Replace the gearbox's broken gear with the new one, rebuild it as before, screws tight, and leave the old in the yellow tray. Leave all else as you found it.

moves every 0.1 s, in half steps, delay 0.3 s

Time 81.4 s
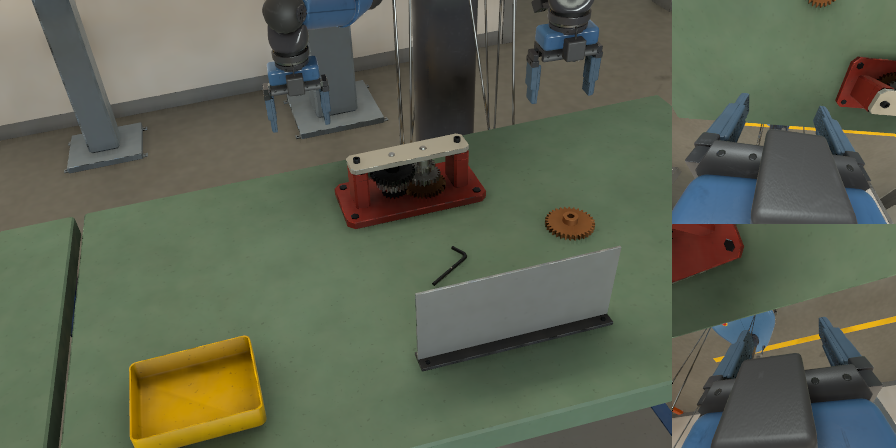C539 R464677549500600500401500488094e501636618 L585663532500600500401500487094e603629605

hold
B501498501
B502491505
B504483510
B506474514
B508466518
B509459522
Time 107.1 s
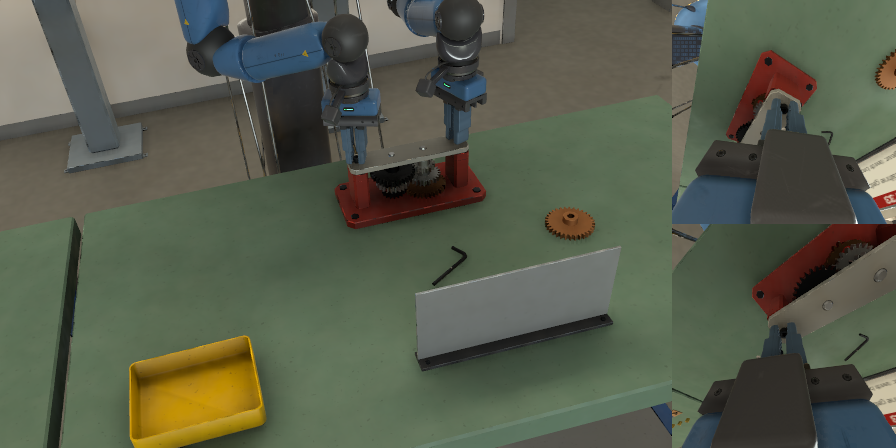C539 R491675512500600500600500501011e427636556 L538675523500600500570500429012e524635599

R500498500500442500500 L500500500500440500500
R500498500500480500500
hold
L498500501500500500500
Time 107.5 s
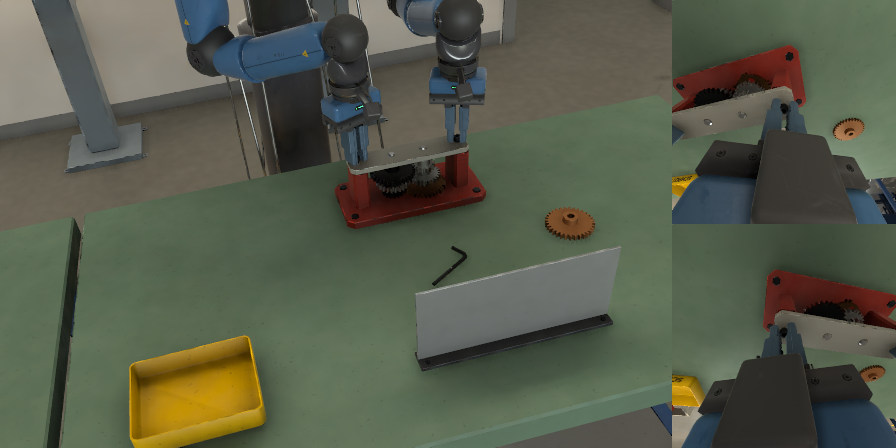C539 R491675512500600500575500566011e427636556 L538675523500600501600500493012e524635599

hold
hold
hold
R498502501500516500500 L502498499500516500500
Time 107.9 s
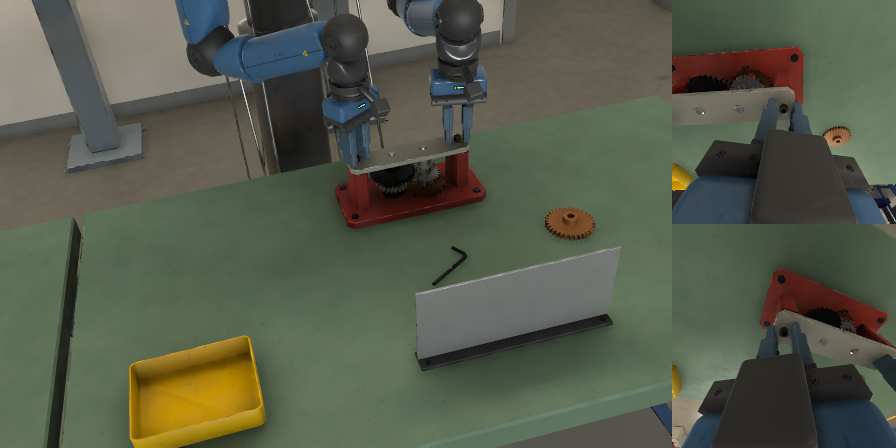C539 R491675512500600500572500569021e427636556 L538675523500600500600500496022e524635599

R498502501500536500500 L502498499500536500500
R500500500500566500500 L500500500500566500500
R500500500500592500500 L500500500500592500500
R500500500500604500500 L500500500500604500500
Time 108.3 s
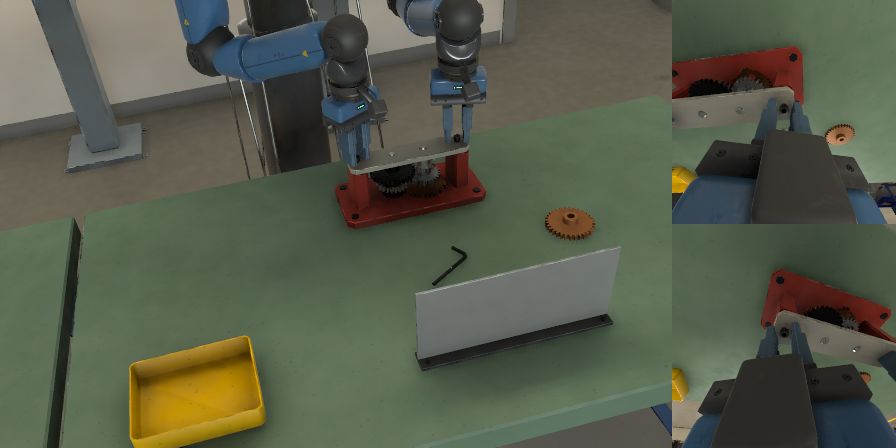C539 R491675512500600500581500559021e427636556 L538675523500600500599500483022e524635599

R500500500500608500500 L500500500500608500500
R500498500500608500500 L500500500500608500500
R500498500500606500500 L500498500500606500500
R500500500500606500500 L500498500500606500500
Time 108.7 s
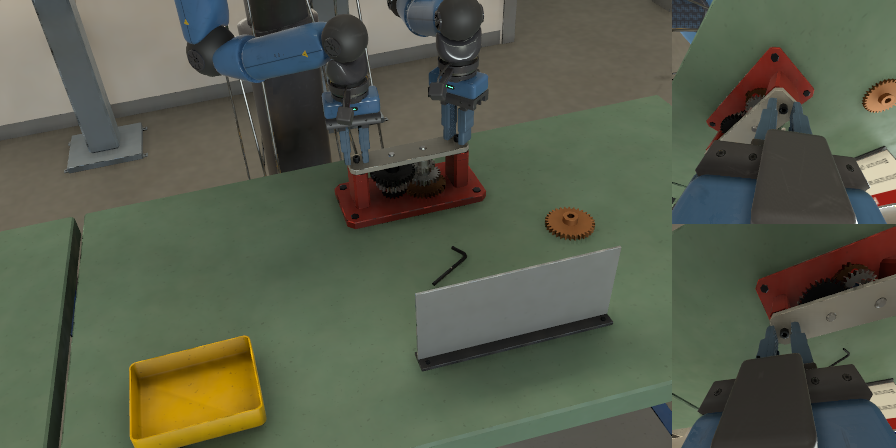C539 R491675512500600500599500487021e427636556 L538675523500600500560500420022e524635599

R500500500500608500500 L500500500500608500500
R500500500500608500500 L500500500500608500500
R500500500500606500500 L498500501500608500500
R500500500500608500500 L498500501500608500500
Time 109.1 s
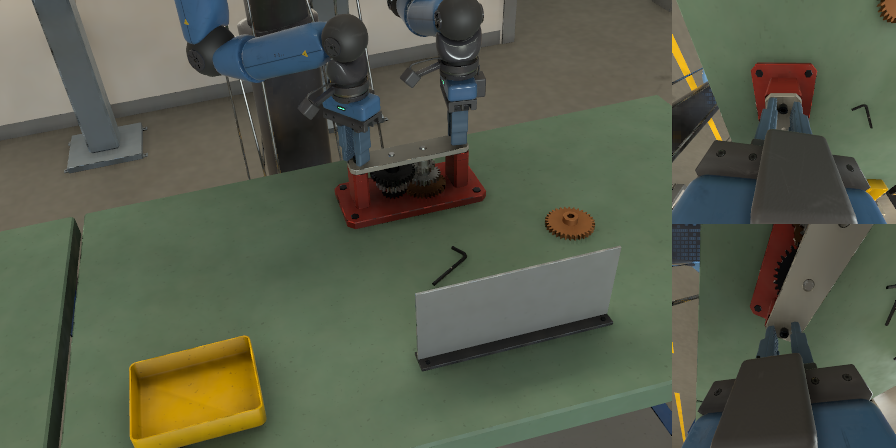C539 R491675512500600500559500419021e427636556 L538675523500600500483500401022e524635599

R501498502500608500500 L500500500500606500500
R501498502502606499500 L500498500500606500500
R500500500502606499500 L500498500500608500500
R497500500500608500500 L500500500500608500500
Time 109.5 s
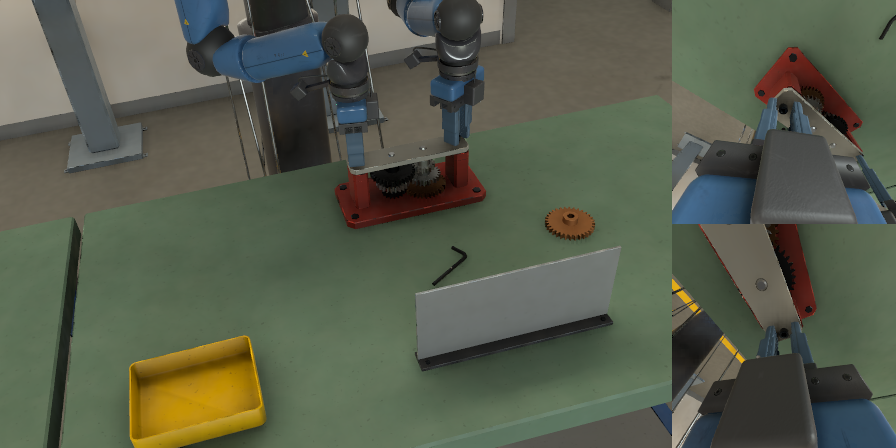C539 R491675512500600500481500402021e427636556 L538675523500600500417500445022e524635599

R498500501500608500500 L500500500500606500500
R500500500500606500500 L500500500500606500500
R500500500500606500500 L500498500500608500500
R500498500500608500500 L500498500500608500500
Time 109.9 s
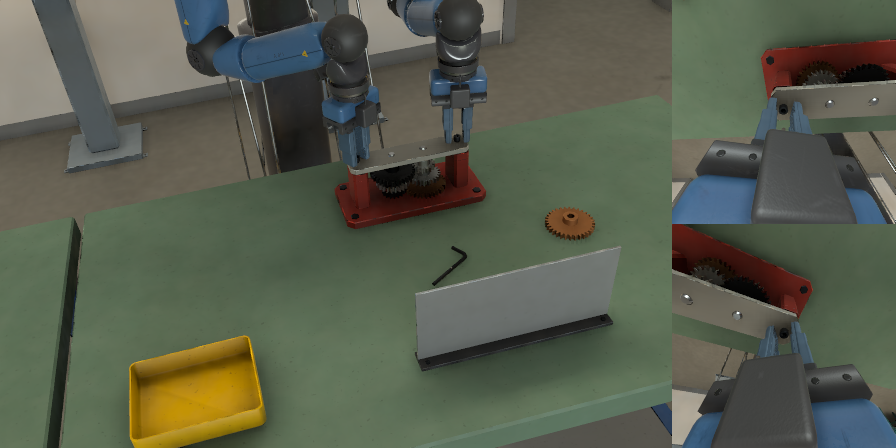C539 R491675512500600500415500447021e427636556 L538675523500600500403500523022e524635599

R500498500500608500500 L500500500500606500500
R500500500500606500500 L500500500500606500500
R500500500502606499500 L500500500500608500500
R500500500502608499500 L500500500499608498500
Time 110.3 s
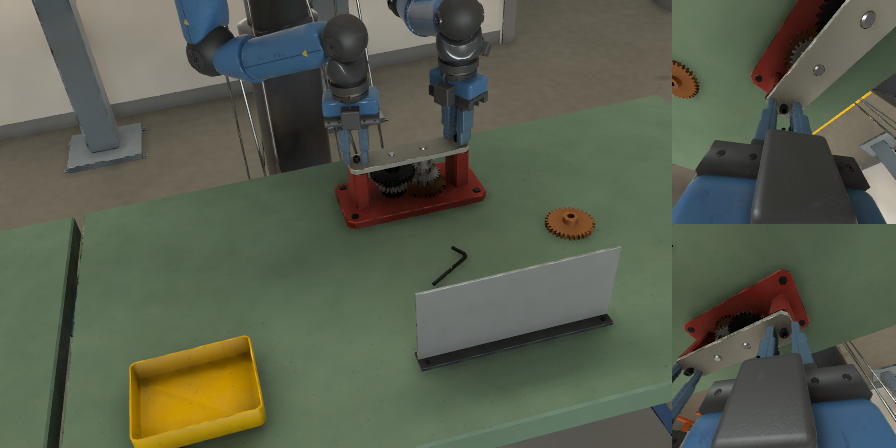C539 R491675512500600500403500525021e427636556 L538675523500600500450500587022e524635599

R500500500500608500500 L500500500499606498500
R500500500500608500500 L498500501500608500500
R501498502500606500500 L500498500500608500500
R498500501500606500500 L500498500500606500500
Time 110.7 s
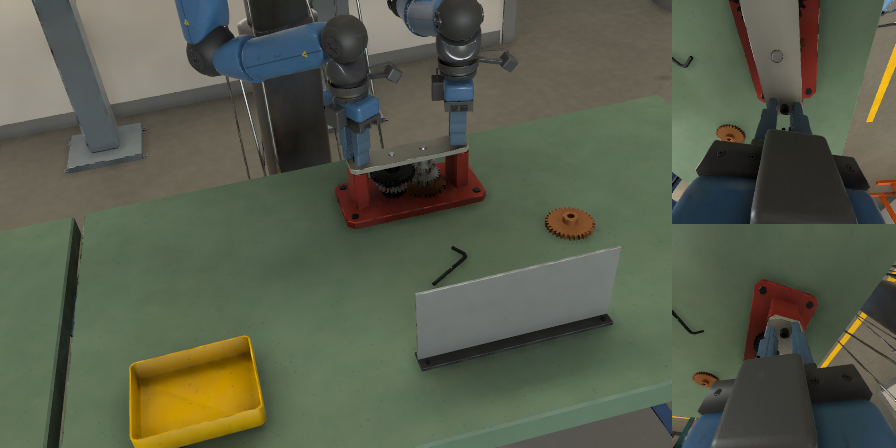C539 R491675512500600500452500588021e427636556 L538675523500600500529500596022e524635599

R500500500500600500500 L500500500500600500500
R500500500500562500500 L500500500500562500500
R500498500500522500500
L500500500500502500500
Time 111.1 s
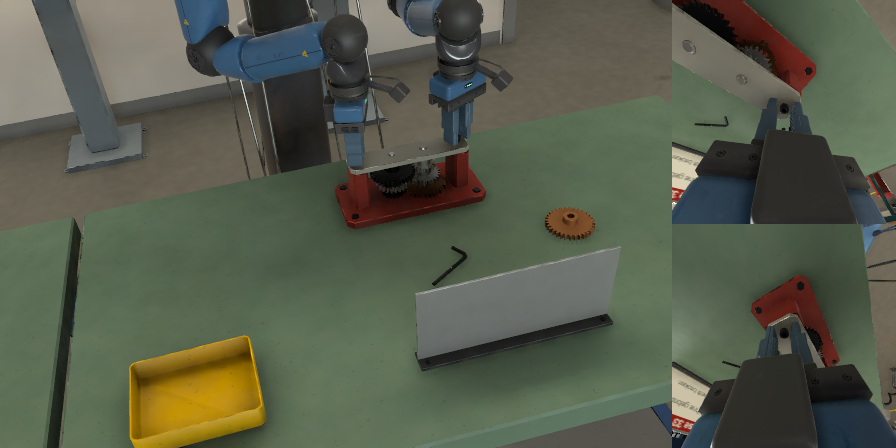C539 R491675512500600500529500596021e427636556 L538675523500600500589500546022e524635599

R500500500500500500485 L500500500500500500485
hold
hold
hold
hold
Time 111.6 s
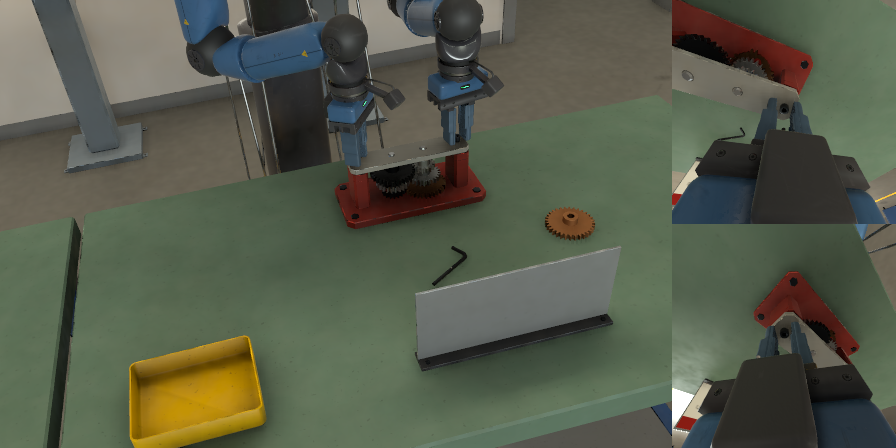C539 R491675512500600500538500592021e427636556 L538675523500600500593500537022e524635599

hold
R500500500500492500500 L498498501500494500500
R500498500500456500500 L498498501500456500500
R500498500500418500500 L498498501500418500500
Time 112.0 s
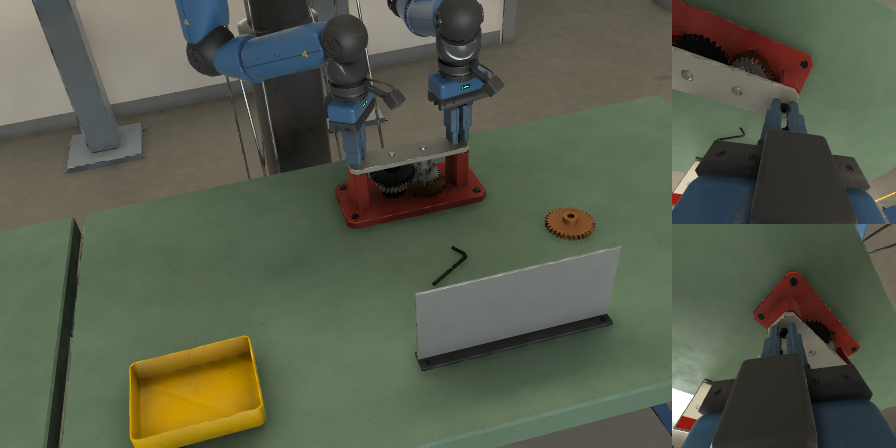C539 R491675512500600500538500592012e427636556 L538675523500600500593500538012e524635599

R500498500500402500500 L498498501500402500500
R500498500500398500500 L498498501500396500500
R500498500499396498500 L497498500500396500500
R500498500499398498500 L497498500500396500500
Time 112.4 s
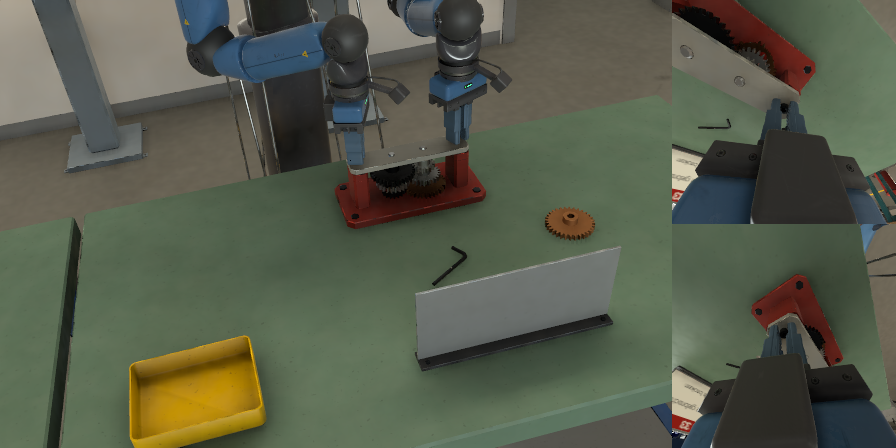C539 R491675512500600500497500600012e427636556 L538675523500600500570500572012e524635599

R500498500500398500500 L497498500500396500500
R500498500500398500500 L497498500500396500500
R500498500500398500500 L497498500500398500500
R500498500500398500500 L499498498498398501500
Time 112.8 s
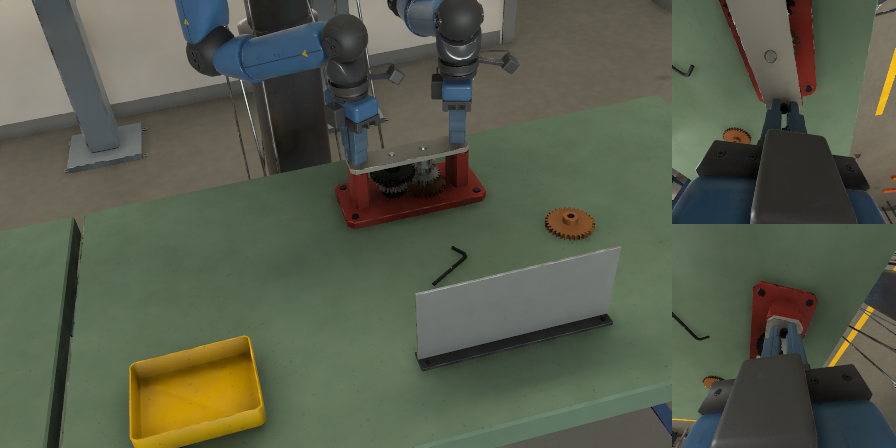C539 R491675512500600500428500569012e427636556 L538675523500600500499500600012e524635599

R500498500500396500500 L499498498498396501500
R500498500500396500500 L499498498500396500500
R500498500500398500500 L497498497500396500500
R500500500500398500500 L497498497499396498500
